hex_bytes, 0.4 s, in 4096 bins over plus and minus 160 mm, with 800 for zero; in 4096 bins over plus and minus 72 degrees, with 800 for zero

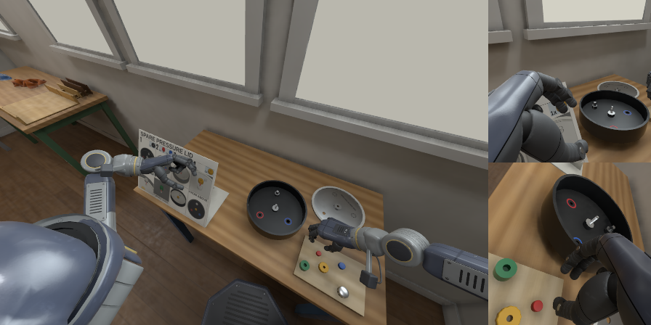R 261 599 168, 0 100 0, -75 -1 67, 32, tips 15 23 124, 24 70 126, 6 70 125, -10 40 66, -21 39 60. L -190 437 319, 68 68 -26, -63 38 -68, 45, tips 15 -17 124, 24 -77 125, 6 -77 125, -10 -40 66, -22 -39 60. Base. Camera 1556, 0 74 67, 100 0 0

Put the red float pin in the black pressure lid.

81F7249927FE8017AEABF8008008008008008008008008008008008008008008008067FB805800800800874800800800800800800800800800800800800800800800800800800
